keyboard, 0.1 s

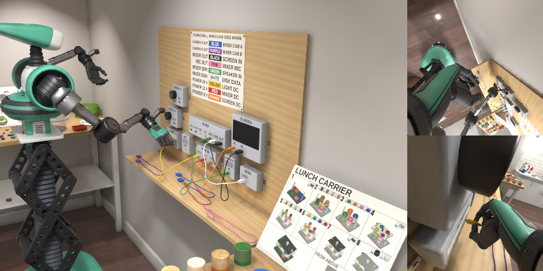R -165 640 2018, 45 89 4, 48 -20 -86, 0, tips 17 36 106, 19 56 108, 6 45 63, -10 43 56, -22 42 51. L -557 328 2333, 78 21 -59, 5 -96 -27, 20, tips 15 -29 124, 21 -64 125, 4 -65 125, -12 -65 122, -28 -67 109. Base. Camera 737, 0 28 96, 100 -1 0

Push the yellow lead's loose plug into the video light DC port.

R> d1 w1
